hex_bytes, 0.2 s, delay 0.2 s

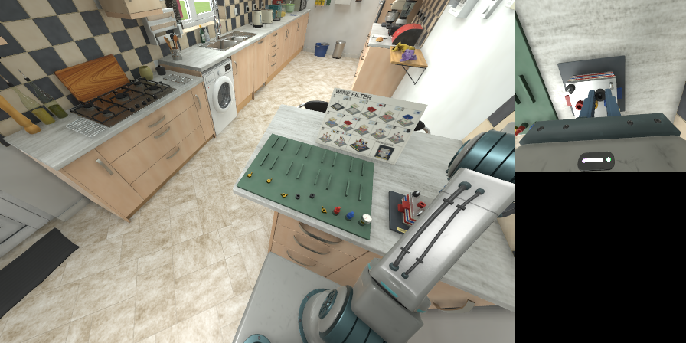R 694 529 343, -1 100 -1, 89 0 -46, 18. Base. Camera 669, 0 76 65, 100 0 0

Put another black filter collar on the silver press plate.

80580D7FB800800800EFC800800800
